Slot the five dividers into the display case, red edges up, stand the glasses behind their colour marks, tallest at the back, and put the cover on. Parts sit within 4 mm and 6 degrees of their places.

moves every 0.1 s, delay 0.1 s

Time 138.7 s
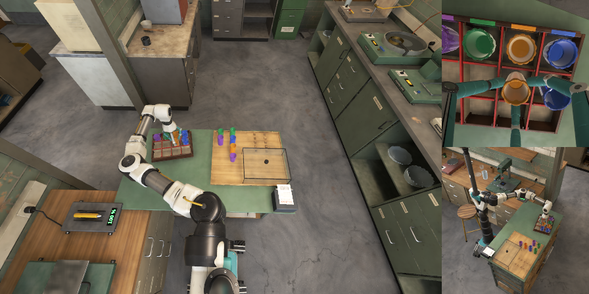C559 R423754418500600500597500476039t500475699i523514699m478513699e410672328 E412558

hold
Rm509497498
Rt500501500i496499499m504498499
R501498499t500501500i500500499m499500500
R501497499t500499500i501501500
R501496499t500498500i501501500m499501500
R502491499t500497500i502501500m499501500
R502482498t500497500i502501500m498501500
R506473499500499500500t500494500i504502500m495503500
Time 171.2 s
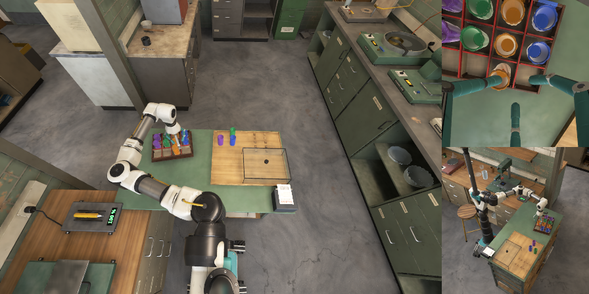C559 R436739405500600500599500484050t500468699i527516699m473516699e404669318 E412558

R570495512e522502540
R570497513e526504543
R571498513e528505542
R570498513
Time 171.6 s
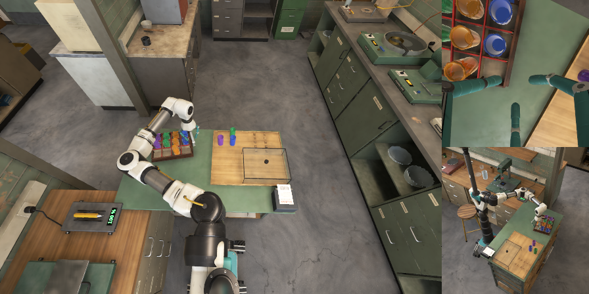C559 R458737409500600500599500484050t500468699i527516699m473516699e410668330 E412558

R571498512
R571498512
R570498512
R570498513
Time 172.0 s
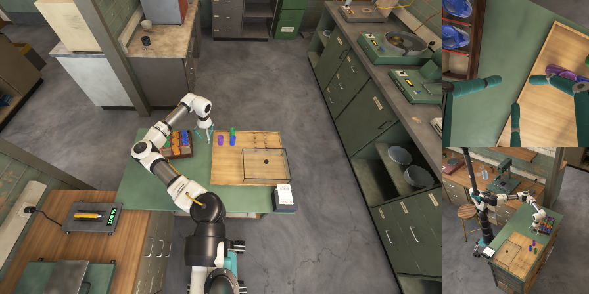C559 R480738413500600500599500484050t500468699i527516699m473516699e420669343 E412558

R570498513
R571499513
R568500512
R565501511
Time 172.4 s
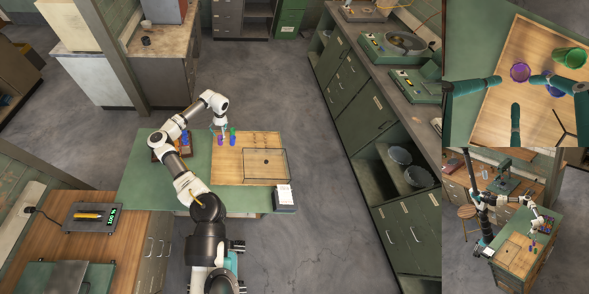C559 R502738417500600500599500484050t500468699i527516699m473516699e433669356 E412558

R555504509
R542508507
R527510504
hold
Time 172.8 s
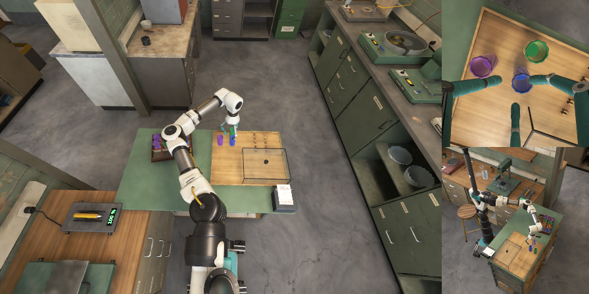C559 R519740420500600500599500484050t500468699i527516699m473516699e447669364 E412558

hold
hold
hold
hold
hold
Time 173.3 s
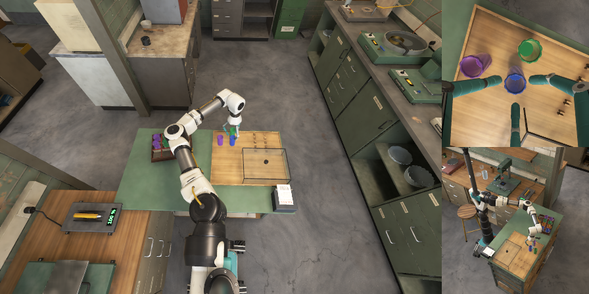C559 R521741421500600500599500484050t500468699i527516699m473516699e450669366 E412558

hold
R500499498
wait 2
R501505498500499500500
R501512497
R501519497
R501521497
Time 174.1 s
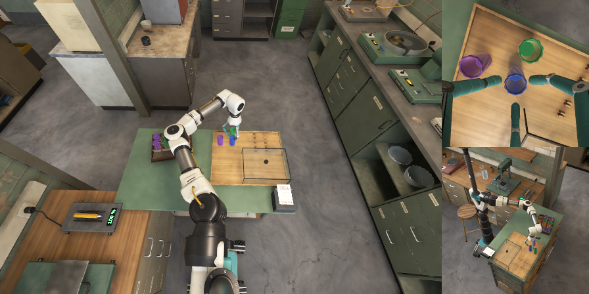C559 R521743421500600500599500485050t500468699i527516699m473516699e449670365 E412558

R501519498
R501516498t500502500i498499500m502499500
R500511499t500504500i496498500m504498500
R501507499t500504500i496498500
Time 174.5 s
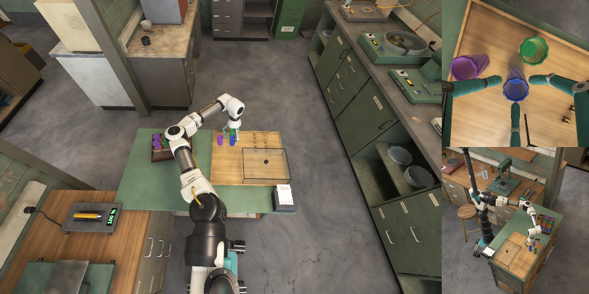C559 R521749420500600500599500485050t500469699i527516699m473516699e450671365 E412558

Rt500504500i496498500m504498500
Rt500504500i496497500m504498500
Rt500504500i496497500m504498500
Rt500501500i499499500m500499500
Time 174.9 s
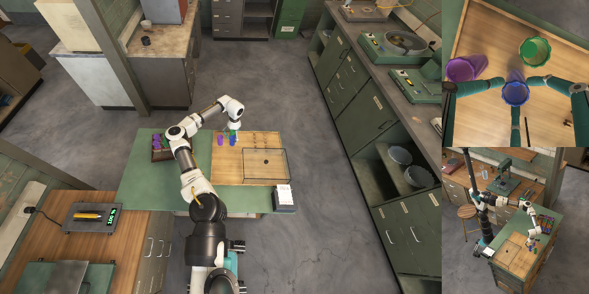C559 R521751420500600500599500485039t500474699i522513700m478513699e450672365 E412558

Rt500506498i492495497m508495497
Rt500513496i484491494m516490494
R500493498t500517495i479488493m521488493
R500482498i480489493
R500467498t500512497i483491495m518490495
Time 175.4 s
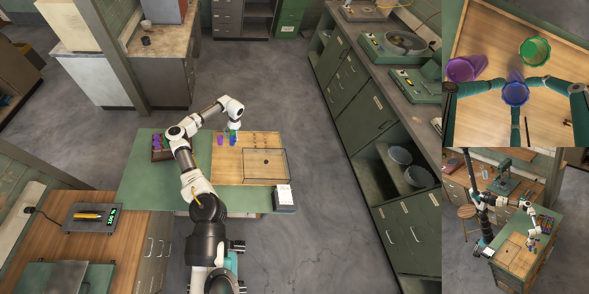C559 R521751420500600500599500485035t500476699i521512699m479512699e450672365 E412558

R501452498t500509498i486493496m514492496
R495441497500501500500t500510497m516491495
R486437495500502500500t500512497i483491495m518490494
R469443492500503500500t500514496i481490493m520488493
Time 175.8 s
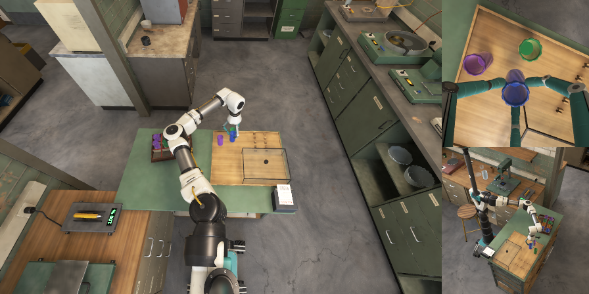C559 R520736420500600500599500485036t500476699i521512699m479513699e449669365 E412558

R453455488500504500500i479490493m521487493e470488485
R440469486500506501500t500514496e459482477
R433480484500506501500i480490493m521488492e454481471
R430487484500506501500
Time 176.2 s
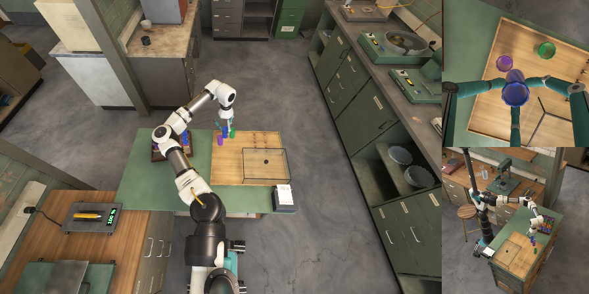C559 R505722417500600500598500480035t500476698i520512699m479512699e439665360 E412558

R429492483500506500500
R429496484500506500500
R429499483499506500500
R430502484499506501500
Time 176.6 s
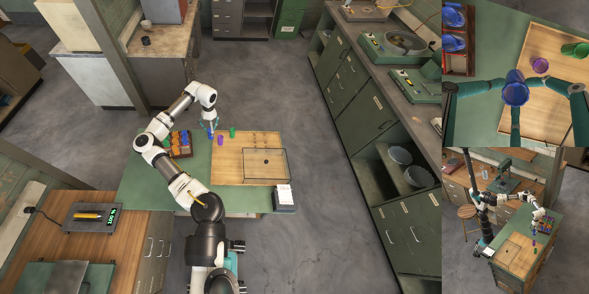C559 R482720412501600501596500473035t500476698i520512699m479512699e423661348 E412558

R430505484499506501500
R431511484500506501500
R432518484500506500500
R439527485500506500500
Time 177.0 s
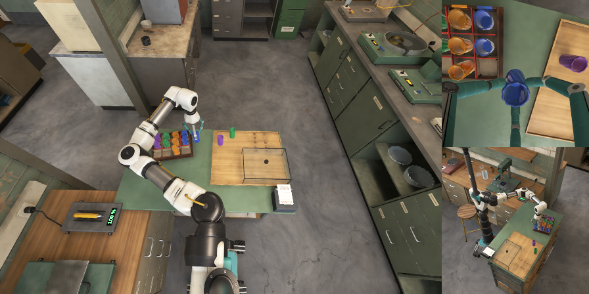C559 R459723408500600500594500467035t500476698i520512699m479512699e412662334 E412558

R448536487500506500500
R463540490500505501500
R478538494
R490528497500502501500
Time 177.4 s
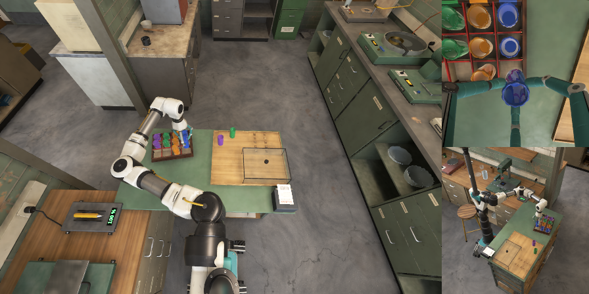C559 R443734405500600500592499461035t500476698i520512699m479512699e406668323 E412558

R497516498
hold
hold
hold
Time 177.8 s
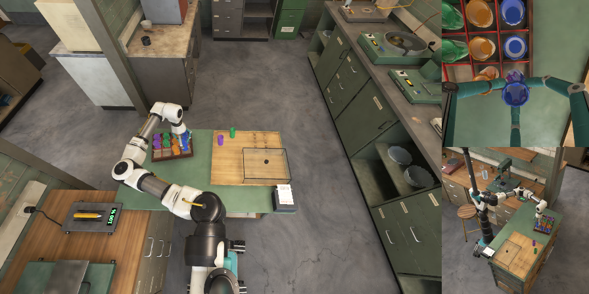C559 R441740404500600500592500460035t500476698i520512699m479512699e406671321 E412558

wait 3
R502498499
Ri479491493m522488492
hold
hold
R501505499t500512497i482492494m519490493
R501512500t500509498i485494496m516492495
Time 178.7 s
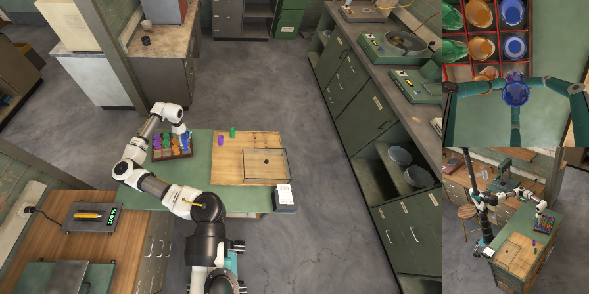C559 R441740404500600500592500460035t500477698i520512699m479513699e406671321 E412558

R501519500t500507499i487495497m514493496
R501522500501500500500t500506499i489496497m512494496
R501521499t500505499i490496497m511495497
R501518498t500504499i491497498m510495497e503508502
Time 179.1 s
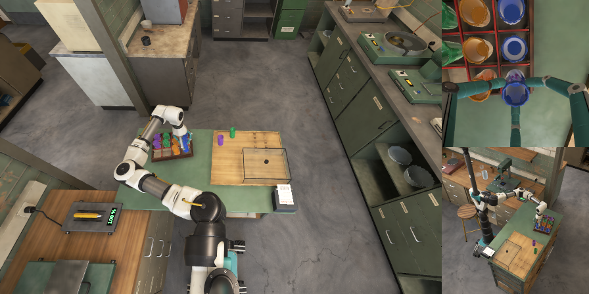C559 R441747405500600500592500460036t500476699i521513699m478513699e406674321 E412558

R501512498i492497498m509496497
R501507498t500503499
Ri493498498m509496498
Rm508496498
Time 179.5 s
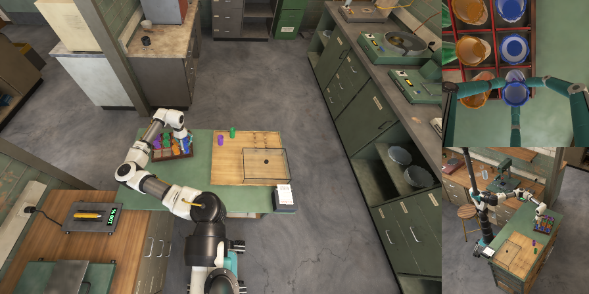C559 R442752405500600500592500460037t500475699i521513699m478513699e406676321 E412558

hold
Rt500503500
hold
Ri494498499m508497498
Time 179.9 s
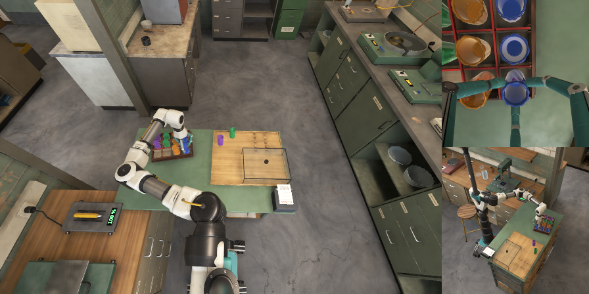C559 R442752405500600500592500460037t500475699i521513699m478513699e406676321 E412558

Rt500502499i497499499m504498499
R501497499t500500499i499500500m500499500
Rt500499500i501500500m499500500
R501496499t500498500i501501500m499501500
R501490499t500498500i502501500m499501500
R501479499t500497500i502502500m498502500
